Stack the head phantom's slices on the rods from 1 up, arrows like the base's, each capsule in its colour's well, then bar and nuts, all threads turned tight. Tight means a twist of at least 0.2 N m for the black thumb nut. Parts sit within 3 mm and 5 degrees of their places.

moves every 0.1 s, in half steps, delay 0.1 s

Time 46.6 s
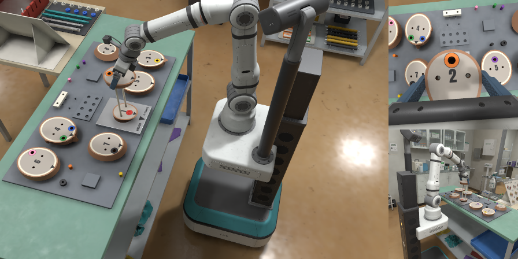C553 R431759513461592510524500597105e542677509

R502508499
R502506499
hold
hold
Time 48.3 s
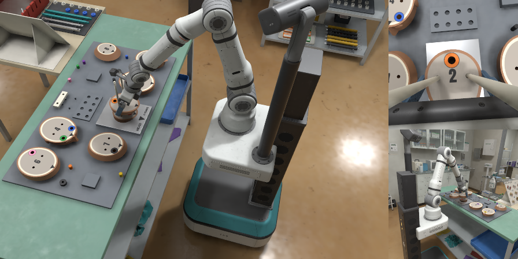C553 R431800513461592510524500597105e521682508

R502520499
R502514499
hold
R500500500
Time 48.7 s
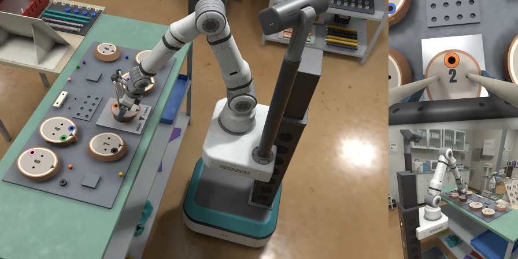C553 R431806513461591510525500597105e516684508

hold
hold
R500500500500500500510
hold
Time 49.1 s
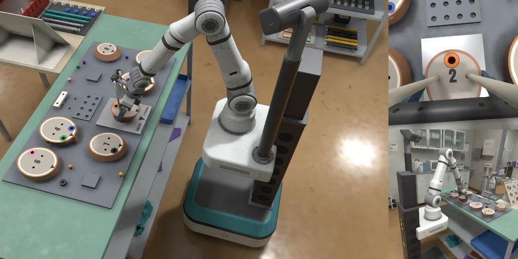C553 R431807513461592510525500597105e516684508

hold
hold
R504492499
R508480499
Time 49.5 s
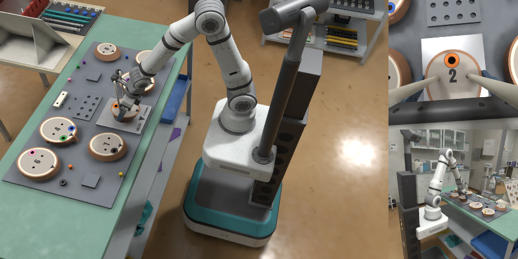C553 R431806513461592510525500597110e516684508

R516466496
R528456494
R539456485499502498500
R543464473499504496500
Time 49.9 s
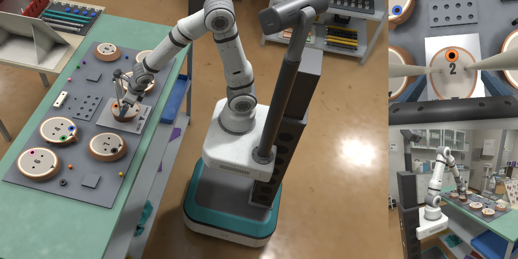C553 R435799512461592510525500597110e523681508

R532478454497508491460
R512492434495514481460
R490502422493518475460
R475506422490520472460
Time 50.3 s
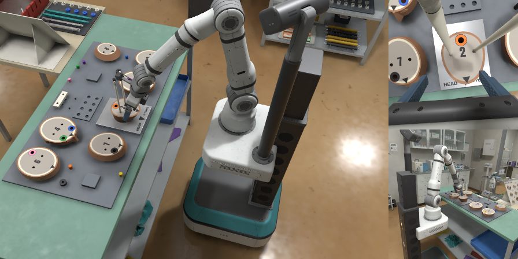C553 R440795500471595510532500595099e529680506

R467508427487522471460
R459508434487524471460
R452510439486522473460
R447510443484522474460
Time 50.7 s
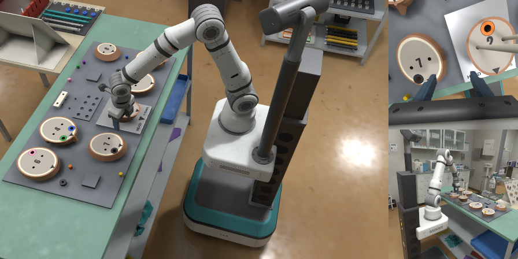C553 R433796485493600504548500588063e514685500

R443512444482524475468
R441512445482524475500
R437512446480522475500
R435514445480522475500
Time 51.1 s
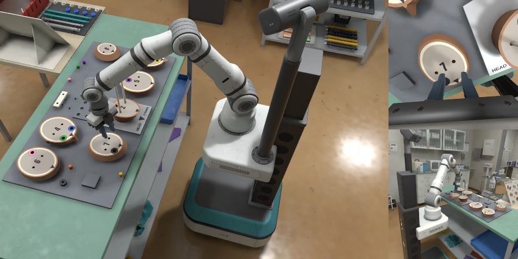C553 R420799473512599491562500579027e496696496

R432516444479522478500
R430514443477524479500
R428514444475524479500
R425516442476524481500
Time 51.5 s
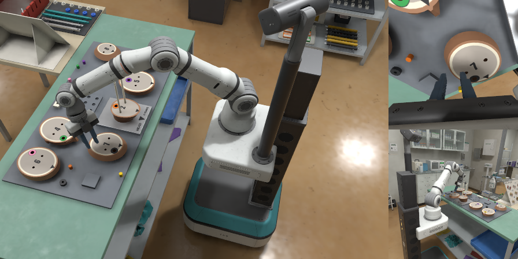C553 R405802461525593472574500567026e478713494

R427516442477522483500
R430514443477522485500
R440512454481518488500
R460508468485512493500
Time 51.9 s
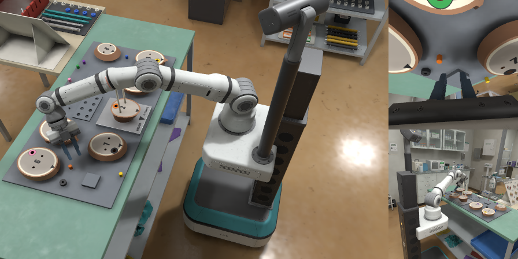C553 R390805449531583453584500555026e463736492

R479502482490508497500
R491500493
hold
R500500500500500500500
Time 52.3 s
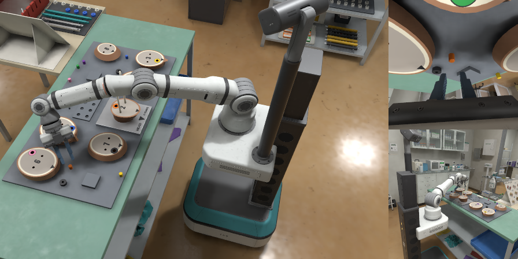C553 R386806446531579447586501551026e459748492

hold
hold
R500512500
R499524498
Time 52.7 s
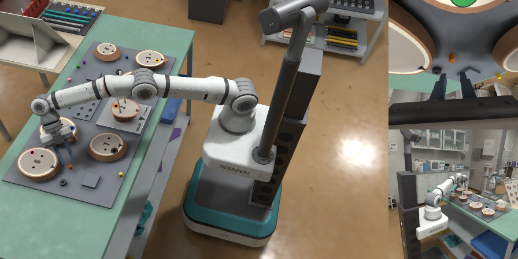C553 R386806446531579447586501551026e459748492

R499532498
R500534500
R501530502
R500524500
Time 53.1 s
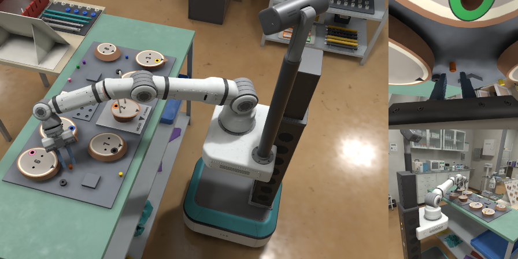C553 R386813446531579447586501551026e458750492

R500512500
hold
hold
R500498500500498500484
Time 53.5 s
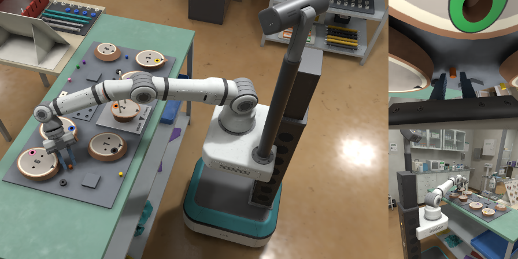C553 R386815446531579447586500551026e458752492

hold
hold
hold
hold
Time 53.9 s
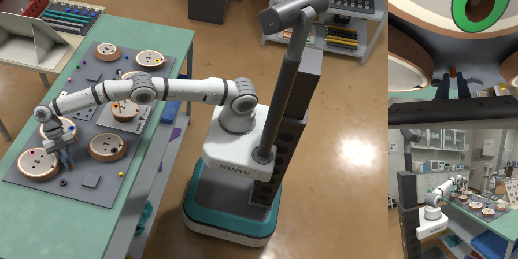C553 R386815446531579447586500551013e458753492

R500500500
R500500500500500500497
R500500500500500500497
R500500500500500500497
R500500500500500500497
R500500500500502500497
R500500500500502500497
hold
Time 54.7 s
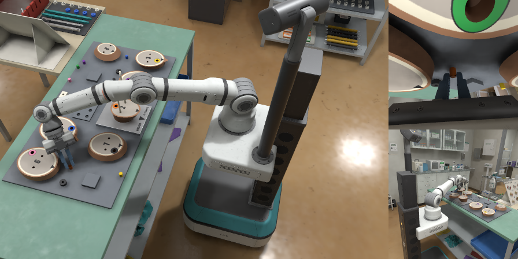C553 R386815446531579447586500551013e458753492

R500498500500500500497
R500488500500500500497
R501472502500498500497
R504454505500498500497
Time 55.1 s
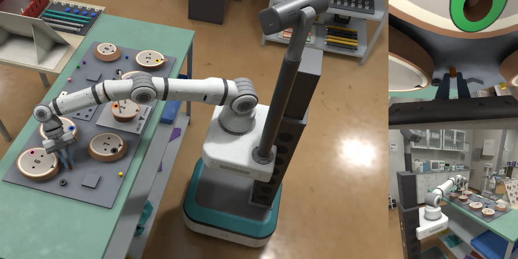C553 R386814446531579447586500551013e458752492

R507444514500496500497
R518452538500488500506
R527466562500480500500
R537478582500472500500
